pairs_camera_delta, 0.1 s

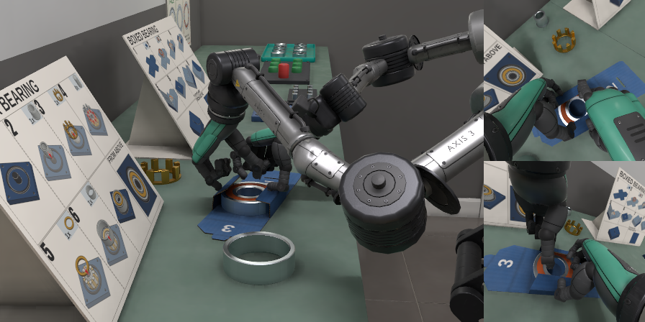R 24 46 1082, -27 94 19, -80 -33 51, 28, tips 15 16 107, 16 76 107, 6 43 74, -10 40 66, -21 39 60. L -7 33 1050, 45 81 37, 84 -24 -49, 43, tips 15 -8 118, 15 -88 120, 6 -44 75, -10 -40 66, -21 -39 60. Base. Camera 426, -1 -95 -32

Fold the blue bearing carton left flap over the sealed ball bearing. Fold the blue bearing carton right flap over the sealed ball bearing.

R: position x=-1 y=+5 z=+3 rotation rx=+0.2 ry=+0.2 rz=-0.1 grip=+4 thumb thumb_x=+0 thumb_y=-1 thumb_z=+0 index index_x=-1 index_y=+6 index_z=+2 middle middle_x=+0 middle_y=+0 middle_z=+1 ring ring_x=+0 ring_y=-1 ring_z=+0 little little_x=+0 little_y=+0 little_z=+0 | L: position x=+7 y=+5 z=+1 rotation rx=+0.2 ry=-0.2 rz=-0.1 grip=-15 thumb thumb_x=-1 thumb_y=+0 thumb_z=+0 index index_x=+3 index_y=+19 index_z=-3 ring ring_x=+0 ring_y=+0 ring_z=+0 little little_x=+0 little_y=+0 little_z=+0 | base forward=+0 left=+0 turn_left=+0.0
